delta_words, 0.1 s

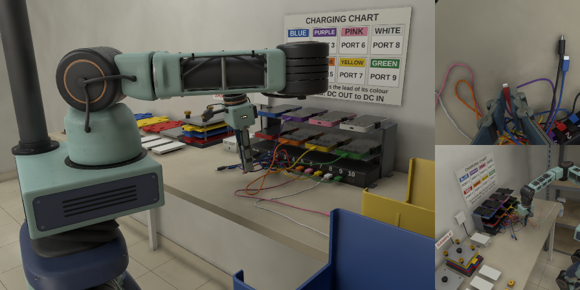R 74 361 1021, 16 98 6, -28 -2 96, 11. Base. Camera 417, -1 28 96, 100 3 0

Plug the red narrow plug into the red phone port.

R left 3 up 15 away 15 cw 17 tipleft 3 close 11 B500500500
